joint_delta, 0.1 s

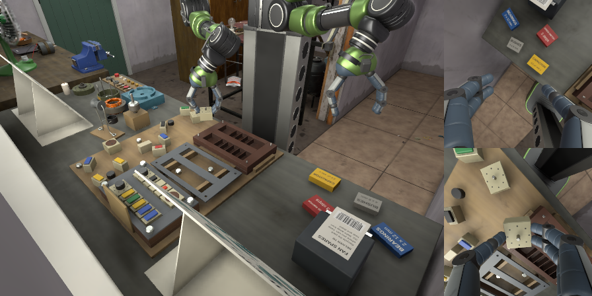R joints -54 -18 109 -39 -100 -80, 281 -64 110, 0 -1 -100, -63 77 0, 38, tips 0 -27 145, 12 28 146, -12 28 146. L joints 64 -28 134 33 -114 54, 232 396 216, 17 27 -95, 39 -90 -19, 80, tips 0 49 146, 12 -48 147, -12 -48 147. Torso joints 841. Base. Camera 941 479 558, -66 -48 -59, -57 82 -3

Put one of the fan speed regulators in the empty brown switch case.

R422502498494611374485t500511497i500491498m500491498 L500500500500500500499t500499500i500501500m500501500 B500500500
